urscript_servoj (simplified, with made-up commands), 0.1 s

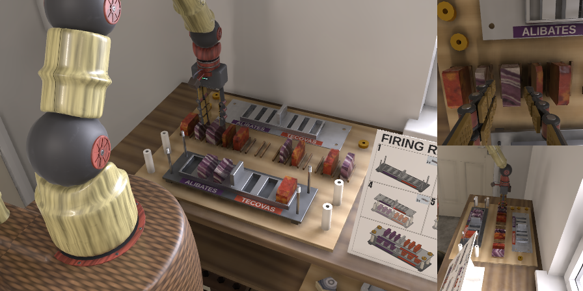R joints -7 36 34 77 0 33 9, 648 80 93, 0 0 -100, -4 -100 0, 42. Torso joints 324. Base. Camera -388 -516 956, 67 38 -63, 44 -90 -8
servoj([-0.1255, 0.6210, 0.5964, 1.3381, 0.0048, 0.5809, 0.1582])
rq_move(173)
set_torso([0.324])
set_base([0.000, 0.000, 0.0000])

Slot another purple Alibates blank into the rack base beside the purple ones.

servoj([-0.1244, 0.6575, 0.6044, 1.3187, 0.0050, 0.5570, 0.1569])
